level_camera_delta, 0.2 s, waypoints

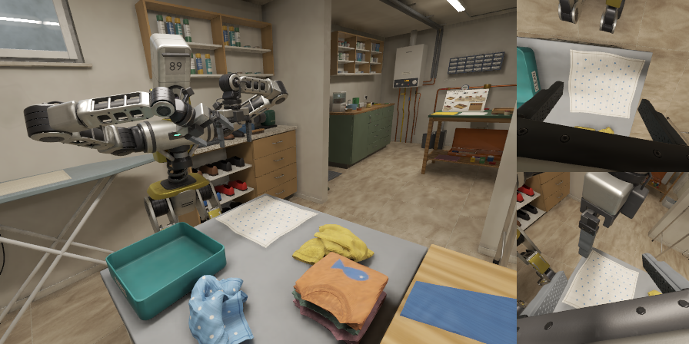R -150 121 791, 50 56 66, 85 -45 -26, 110. L -97 167 891, 0 100 0, 79 0 61, 110. Base. Camera 460, -2 31 95, 100 7 0

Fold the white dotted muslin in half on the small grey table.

R575441469586557509500 L500499501 B500500500
